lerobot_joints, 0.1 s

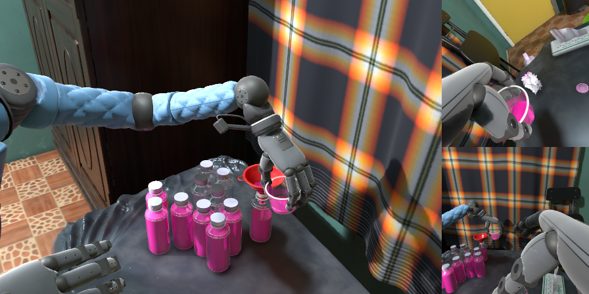R joints 61 47 -17 145 -104 61 -126, 485 -80 389, -8 75 -66, 84 41 36, 96, tips 17 -13 122, 29 106 123, 6 107 125, -18 107 121. L joints 71 50 -27 90 73 -75 -16, 708 343 223, 5 -4 -100, -81 59 -7, 53, tips 17 -11 123, 26 -78 124, 6 -83 125, -15 -76 121. Torso joints 49. Camera 747 -378 791, -19 82 -53, 97 23 0
{"right_j1.pos": 60.9, "right_j2.pos": 47.2, "right_j3.pos": -17.4, "right_j4.pos": 144.5, "right_j5.pos": -103.7, "right_j6.pos": 61.2, "right_j7.pos": -125.8, "right_grip.pos": 100, "right_thumb_x.pos": 16.9, "right_thumb_y.pos": -12.6, "right_thumb_z.pos": 122.0, "right_index_x.pos": 29.1, "right_index_y.pos": 106.0, "right_index_z.pos": 123.5, "right_middle_x.pos": 5.6, "right_middle_y.pos": 106.9, "right_middle_z.pos": 124.6, "right_ring_x.pos": -18.0, "right_ring_y.pos": 106.8, "right_ring_z.pos": 121.1, "left_j1.pos": 70.5, "left_j2.pos": 50.3, "left_j3.pos": -26.6, "left_j4.pos": 90.5, "left_j5.pos": 73.1, "left_j6.pos": -74.8, "left_j7.pos": -16.4, "left_grip.pos": 55, "left_thumb_x.pos": 17.2, "left_thumb_y.pos": -10.7, "left_thumb_z.pos": 123.5, "left_index_x.pos": 26.4, "left_index_y.pos": -78.2, "left_index_z.pos": 124.5, "left_middle_x.pos": 5.6, "left_middle_y.pos": -82.5, "left_middle_z.pos": 124.5, "left_ring_x.pos": -15.2, "left_ring_y.pos": -76.2, "left_ring_z.pos": 120.7, "t1.pos": 49.1}

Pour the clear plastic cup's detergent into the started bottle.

{"right_j1.pos": 60.9, "right_j2.pos": 47.2, "right_j3.pos": -17.4, "right_j4.pos": 144.5, "right_j5.pos": -103.7, "right_j6.pos": 61.2, "right_j7.pos": -125.8, "right_grip.pos": 100, "right_thumb_x.pos": 16.8, "right_thumb_y.pos": -12.6, "right_thumb_z.pos": 122.0, "right_index_x.pos": 29.1, "right_index_y.pos": 105.9, "right_index_z.pos": 123.5, "right_middle_x.pos": 5.6, "right_middle_y.pos": 106.9, "right_middle_z.pos": 124.6, "right_ring_x.pos": -18.0, "right_ring_y.pos": 106.8, "right_ring_z.pos": 121.1, "left_j1.pos": 66.8, "left_j2.pos": 48.9, "left_j3.pos": -27.8, "left_j4.pos": 93.6, "left_j5.pos": 68.2, "left_j6.pos": -73.2, "left_j7.pos": -4.9, "left_grip.pos": 40, "left_thumb_x.pos": 18.3, "left_thumb_y.pos": -31.6, "left_thumb_z.pos": 120.7, "left_index_x.pos": 25.6, "left_index_y.pos": -66.4, "left_index_z.pos": 122.7, "left_middle_x.pos": 5.6, "left_middle_y.pos": -74.3, "left_middle_z.pos": 123.4, "left_ring_x.pos": -15.4, "left_ring_y.pos": -74.5, "left_ring_z.pos": 120.6, "t1.pos": 49.0}
